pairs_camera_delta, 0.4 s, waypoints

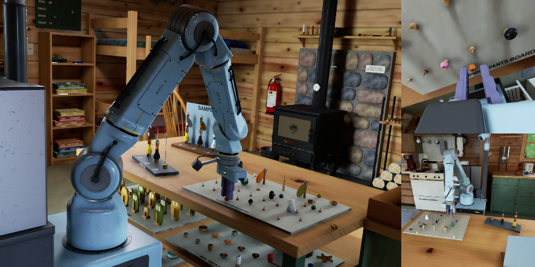R 73 173 1235, -6 98 18, 46 19 -87, 21. Base. Camera 432, 6 -98 -19

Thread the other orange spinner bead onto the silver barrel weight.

position x=+0 y=+7 z=+1 rotation rx=+0.0 ry=+0.5 rz=-0.7 | base forward=+0 left=-1 turn_left=+0.0
